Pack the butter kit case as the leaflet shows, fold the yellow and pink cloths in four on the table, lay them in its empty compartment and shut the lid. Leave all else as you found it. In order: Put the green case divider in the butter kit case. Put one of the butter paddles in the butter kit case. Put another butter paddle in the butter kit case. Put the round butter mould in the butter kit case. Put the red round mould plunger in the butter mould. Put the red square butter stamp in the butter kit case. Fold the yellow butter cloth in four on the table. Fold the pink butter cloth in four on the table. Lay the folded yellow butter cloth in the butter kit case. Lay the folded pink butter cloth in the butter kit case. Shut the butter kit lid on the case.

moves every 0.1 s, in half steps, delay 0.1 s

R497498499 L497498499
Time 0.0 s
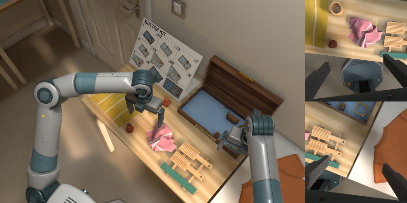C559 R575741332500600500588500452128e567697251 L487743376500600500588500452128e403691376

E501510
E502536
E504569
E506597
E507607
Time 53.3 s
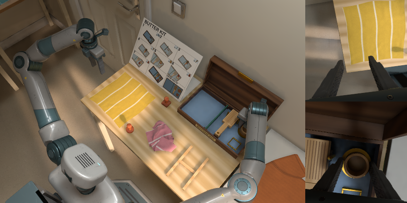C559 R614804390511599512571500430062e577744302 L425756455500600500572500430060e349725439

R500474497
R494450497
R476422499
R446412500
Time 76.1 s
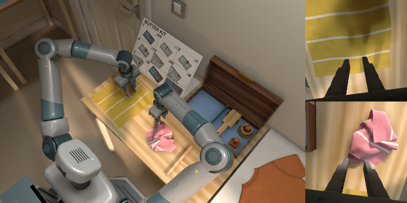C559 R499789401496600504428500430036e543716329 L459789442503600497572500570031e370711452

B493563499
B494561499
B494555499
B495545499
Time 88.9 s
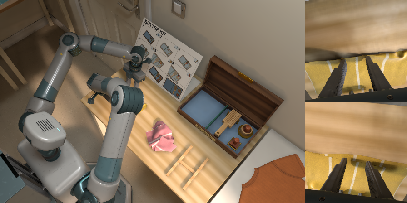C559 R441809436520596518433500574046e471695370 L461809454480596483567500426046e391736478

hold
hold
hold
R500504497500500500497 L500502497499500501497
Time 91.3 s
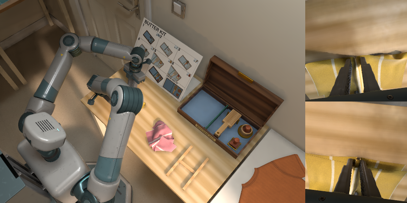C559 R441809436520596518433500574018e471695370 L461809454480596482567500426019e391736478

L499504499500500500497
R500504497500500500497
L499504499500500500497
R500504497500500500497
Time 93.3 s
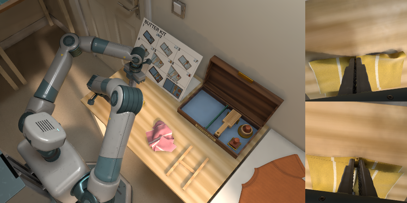C559 R441809436520596518433500574010e471695370 L461809454480596482567500425003e391737478

R500500497500500500495 L499500499
R500482497500500500495 L497482497
R500458497 L497458497500500500500
R500422497 L499422496e498462487
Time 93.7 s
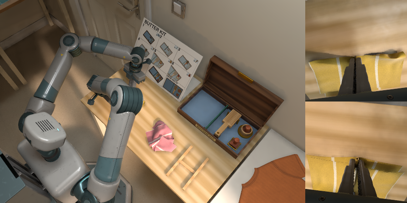C559 R441808436520596518433500574007e471694368 L461809454480596482567500426003e391736478

R499394496500496500500 L499394496501498499500e496448482
R496380493500488500500 L490378499501488501500e484440482
R493380487499476501500 L477378503501476501500e469442486
R489388483499456501500 L455388509500456500500e441446498
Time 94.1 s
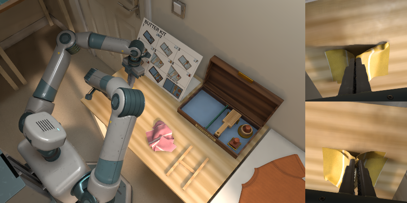C559 R441792436519596519430500572007e474689361 L460792454481596482570500428003e388726475

R486402477497440500500 L438402512500440500500e412454506
R483428475500426500500 L421428512500426500500e388464514
R483452475500418500500 L414452511499418501500e374474514
R484474479500414500500 L410472506499414501500
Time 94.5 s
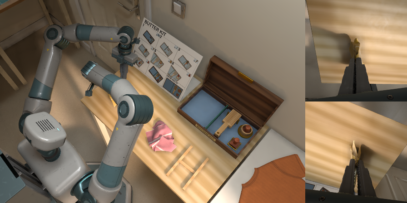C559 R438776432512596524410500544007e484688353 L450777456489597477590500456003e370719476

R486484483500414500500 L408484502499414501500
R487490487500414500500 L407488495500414500500
R486492492500414500500e565558508 L405490491500414500500e359500495
R487492499500412500500e558562518 L407490484500414500500e360500488
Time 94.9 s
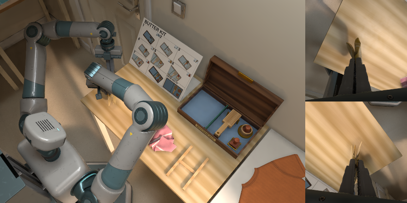C559 R436774430499596526400500495007e497696352 L435774457501597474600500505003e346718477

R486492503500414500500e547564527 L408490479499414501500e366504483
R484492507499418501500e538566532 L414490477499418501500e377510480
R483492509499426501500 L422492477499424501500e392514478
R486494509500440500500 L439492479499440501500e418514481
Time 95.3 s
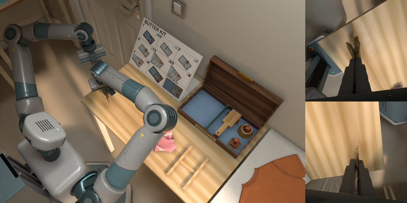C559 R433772431487597522414500449007e503706357 L420772454514597478586500551003e324719473

R490494504500456500500 L455494483499456501500e442510485
R496496501500474500500 L474496489e469506492
L489496494500488500500e489504497
hold
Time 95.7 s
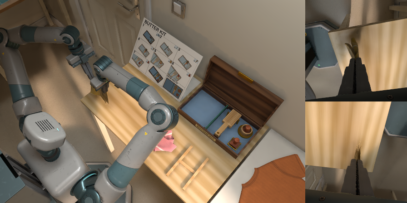C559 R432772432481597518430500429003e504710360 L412772452519596481571500571003e316720471

R500500497
hold
hold
hold
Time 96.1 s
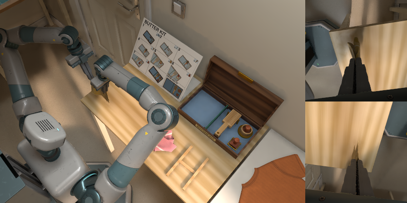C559 R432772432481597518430499429003e504711360 L412772452519596481570500571003e316720471

hold
R507518504 L506520503
R514538511 L514540511501500501500
R528560525 L528560525
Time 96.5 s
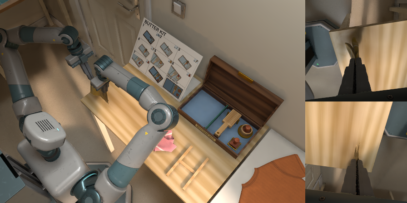C559 R432773433481597518430500429003e505712361 L412773452519596481570500571003e317721472

R541566538 L540564539
R553564546 L551562548e544512521
R556558552 L554560553e550510521
R556558552 L556560552e551510519
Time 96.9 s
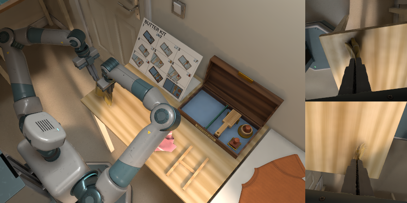C559 R439784439481597518430499429003e508720364 L419784459518597481570501571003e324724476

R554562551 L553562552e552514521
R553566549 L551566551
R553568549 L551566551
R554564551 L554564551
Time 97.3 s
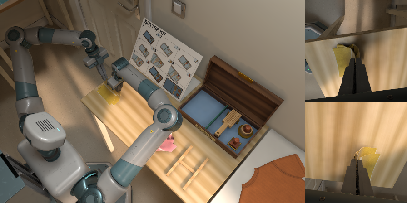C559 R448795448481597517430499429003e510729368 L428795468518597481570501571003e332726479

R556558552 L556558552
R551546548 L551546548
R543536539 L541536541e548512511
R526520522 L526520525
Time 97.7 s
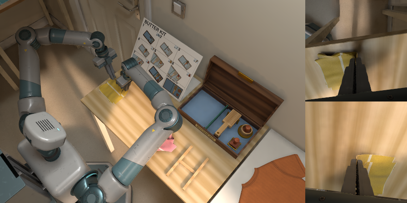C559 R457805457481597517430499429003e511737371 L437805477518597481570501571003e341730482

R513508510
hold
hold
hold
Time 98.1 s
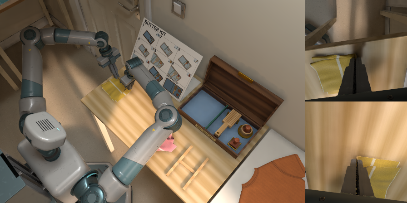C559 R459807460481597518430499429003e510738372 L439807479518597482570500571003e343730482

hold
hold
hold
L499498499
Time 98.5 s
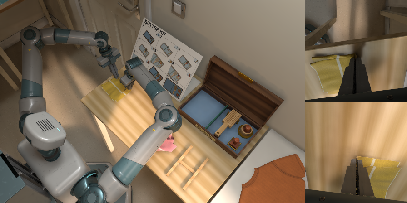C559 R459807460481597518430499429003e510738372 L439807479518597482570500571003e343730482

hold
hold
R500498497501500499530 L499498499500500500540
L499496499500500500540
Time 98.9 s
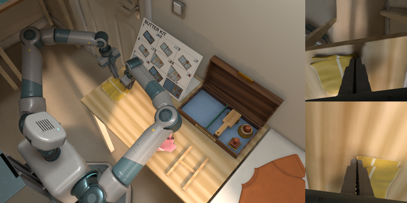C559 R459807460481597518430499429003e510738372 L439807479518597482570500571003e343730482

L500496497500500500540
L500496497500500500511
hold
hold
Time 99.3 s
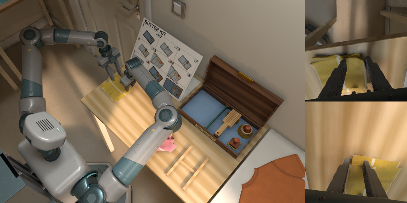C559 R459807460482597518430500429033e511738372 L439806479518596481570500571046e343730482

R500486497 L500488497
R500468497 L500470497
R504442487500492500500 L504440490500500497500
R512420467500478497500 L511412477496498493500
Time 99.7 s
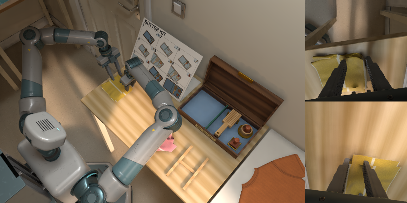C559 R459804460482597518430500429033e510736371 L439804479518596481570500571046e342729482

R524422439500460494500 L527398450489494483500e484476487
R535444411501442490500e541480445 L545398418479488470500e476486490
R544470392503428489500e553494435 L557408391471484461500e466500495
R549486382501420487500 L566414376466482455500e463512500
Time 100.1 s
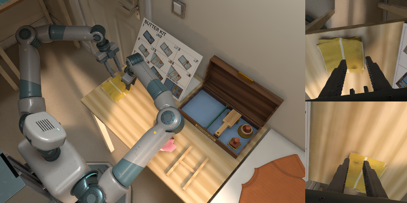C559 R463793450481597515449503414033e516732363 L444788471530592476567498574046e338725480

R551492379501418487500 L567418372464482454500e465518502
R551494379500418486500 L568416371463482452500e472520503
R551494379500418486500 L568416371464482451500e477518503
R553494381500418486500 L568414371463482449500e486512503
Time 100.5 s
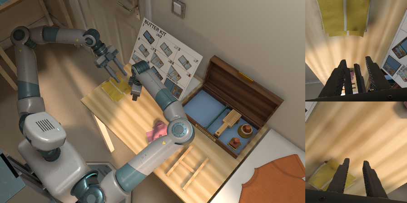C559 R472791431484598508493507400033e526733350 L456775450555575464558496581046e333727480

R553494381500416486500 L564418378464482451500e497502500
R553496381500416486500 L559422386466484455500e506490497
R553496381500418486500 L547432403471488463500
R553496381498418487500 L535446425479490470500
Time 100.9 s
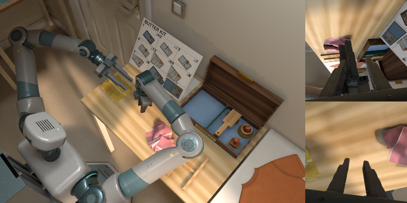C559 R481790411490599503541507409033e533735336 L466762431576550459548498588046e333725479

R550494386498422487500 L522464449486494480500
R547494395498426487500
R539494412498438487500e521512433
R531496432499452490500e515508445 L501498496497500497500
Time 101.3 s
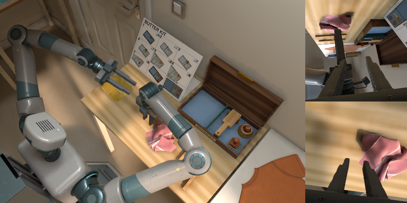C559 R489789393496600501576503435033e538738322 L470756423582539458545500589046e334721477

R519498455499468493500e508502463 L500500497499500499500
hold
hold
L499498499
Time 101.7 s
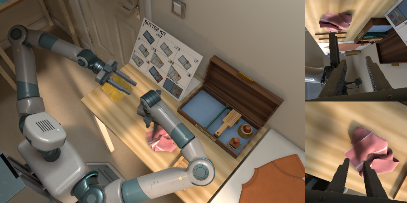C559 R493789386500600500587500450033e540738317 L470756423583538458545500589046e334722477

R500498497
hold
R500502497
R499516499
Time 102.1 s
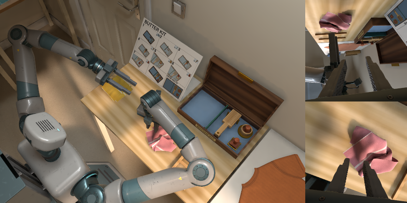C559 R493789386500600500587500450033e540738317 L470756423583538458545500589046e334722478

R499538499
R500564497
R501584496
R501586496
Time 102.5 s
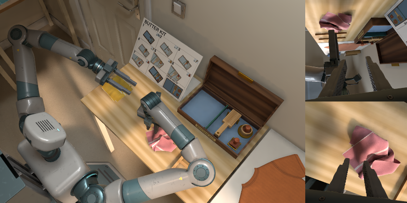C559 R493796386500600500587500450033e541744317 L470756423583538458545500589046e334722478

R500578497
R500558497e507534499
R499538499e506522497
R499520499e503510497
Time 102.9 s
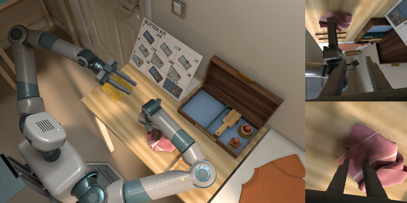C559 R493809385500600500587500450033e542750317 L470756423583538458545500589046e334722478

hold
hold
hold
R500502497499498501497
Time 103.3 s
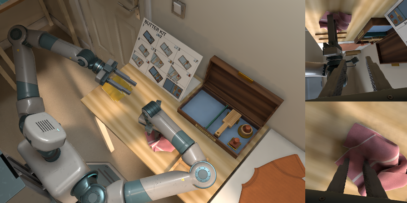C559 R493810385500600500587500450033e542751317 L470756423583538458545500589046e334722478

hold
R500502497500500500497
hold
R499502499500500500497
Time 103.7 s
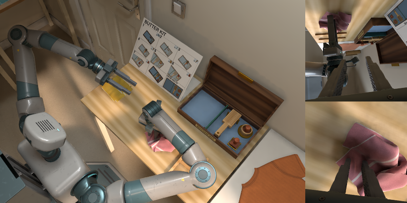C559 R493810385500600500587500451027e542751317 L470756423583538458545500589046e334722478

hold
R499504499500500500497
hold
R500502497500500500497
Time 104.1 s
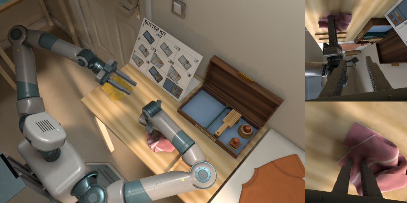C559 R493810385500600500587500451021e542751317 L470756423583538458545500589046e334722478

hold
R500502497500500500497
hold
R499502499500500500497
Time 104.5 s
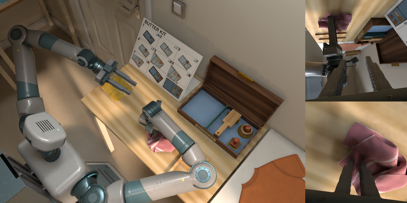C559 R493810385500600500587500450016e542751317 L470756423583538458545500589046e334722478

hold
R499504499500500500497
hold
R499502499500500500497
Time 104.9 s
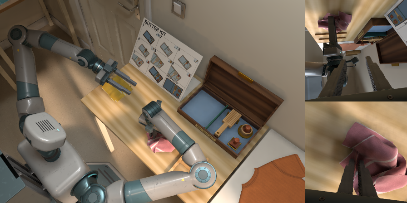C559 R493810385500600500587500450010e542751317 L470756423583538458545500589046e334722478

hold
R500502497499500499497
hold
hold
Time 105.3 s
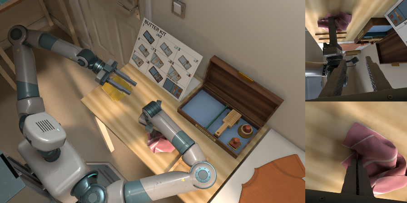C559 R493810385500600500587500450002e542751317 L470756423583538458545500589046e334722478

hold
hold
R499504499500500500508
hold
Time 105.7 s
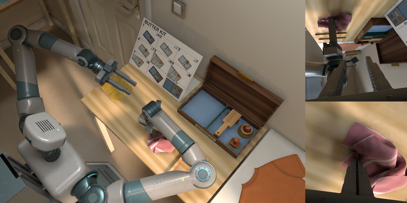C559 R493810385500600500587500450002e542751317 L470756423583538458545500589046e334722478

hold
hold
hold
R500504497500500500490
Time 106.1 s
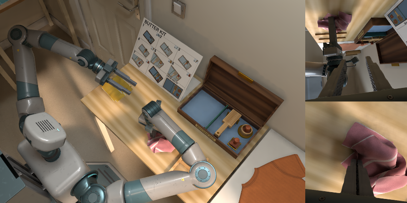C559 R493810385500600500587500450002e542751317 L470756423583538458545500589046e334722478

R500500497
R501480501500506500500
R503452503500516500500
R506408508500530500500
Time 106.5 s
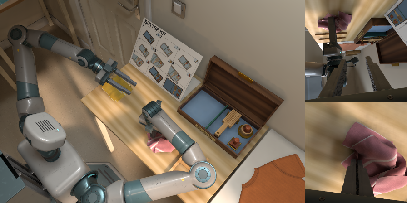C559 R494809386500600500586500449002e542750317 L470756423583538458545500589046e334722478

R509374511500542500500e483422500
R511350517503554500500e477408497
R516340521507564501500e472402495
R517342525511574503500e472410489
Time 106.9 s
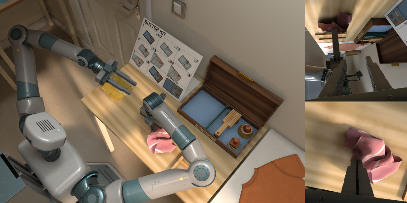C559 R495789388500600501571501429002e539735317 L470756423583538458545500589046e334722478

R520350528517582503500e470416485
R520366528521586504500e470424479
R523378528524588501500
R523388528525588503500
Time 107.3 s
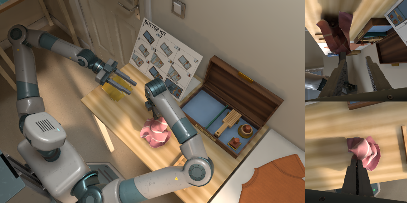C559 R499764393500599510531510405002e534722313 L470756423583538458545500589046e334722478

R524392530527588501500
R524396530528588500500
R523398528530586496500
R521400527530586493500e453428493
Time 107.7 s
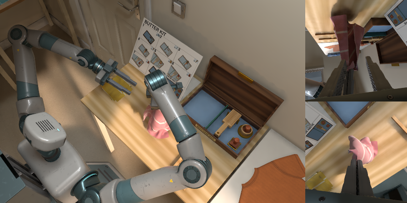C559 R503747398508597523481524405002e528712310 L470756423583538458545500589046e334722478

R520402525530584487500e446424498
R520408522528582486500e441424506
R516416518525574483500
R513434513521560484500
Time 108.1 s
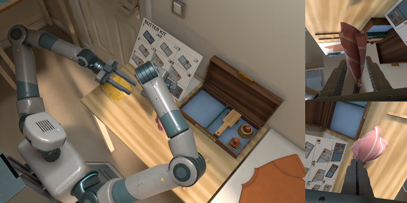C559 R506731403527592530442540429002e519699311 L470756423583538458545500589046e334722478

R509452508515544487500
R506472503508526491500
R503486500504512496500
hold
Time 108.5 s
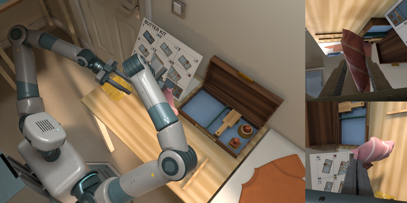C559 R508723404540587529430549449002e514694312 L470756423583538458545500589046e334722478

hold
hold
hold
hold
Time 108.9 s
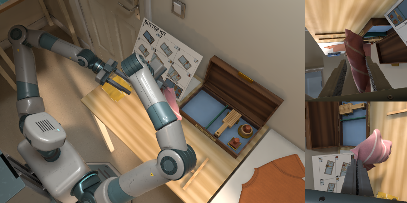C559 R508723404541587529430550450002e514694312 L470756423583538458545500589046e334722478

hold
hold
hold
hold
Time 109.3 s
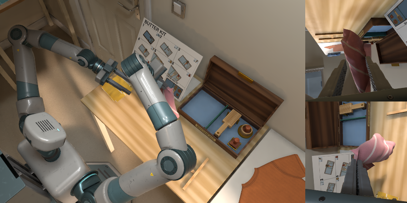C559 R508723404541587529430550449002e514694312 L470756423583538458545500589046e334722478

hold
hold
hold
hold
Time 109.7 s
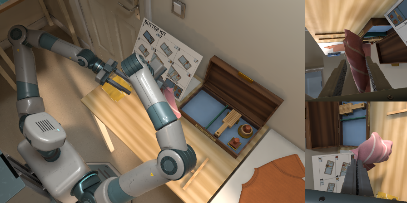C559 R508723404541587529430550449002e514694312 L470756423583538458545500589046e334722478

hold
hold
hold
hold
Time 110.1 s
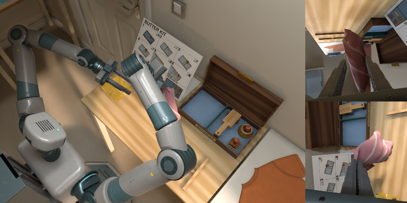C559 R508723404541587529430550449002e514694312 L470756423583538458545500589046e334722478

hold
hold
hold
hold
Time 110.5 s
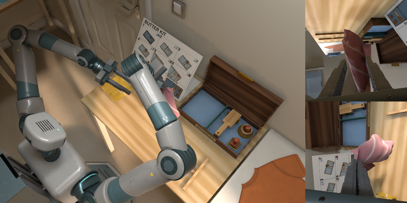C559 R508723404541587529430550449002e514694312 L470756423583538458545500589046e334722478

hold
hold
hold
hold
